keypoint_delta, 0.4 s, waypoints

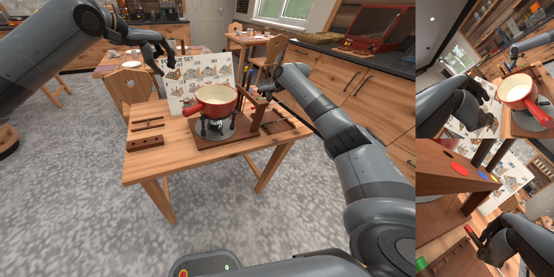R 292 406 660, 6 100 5, -59 0 81, 10, tips 17 31 123, 25 61 124, 6 55 124, -13 42 60. L -139 162 485, 23 94 24, -63 34 -70, 26, tips 17 -25 123, 25 -68 125, 6 -68 124, -13 -40 67. Base. Camera 1287, 0 71 70, 100 0 0

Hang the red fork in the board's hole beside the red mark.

R528345465442499493454496477t500505499i500498500m500498499r500500499 L500500500503498502497501496t500500500i500500500m500500501r500500500 B500500500
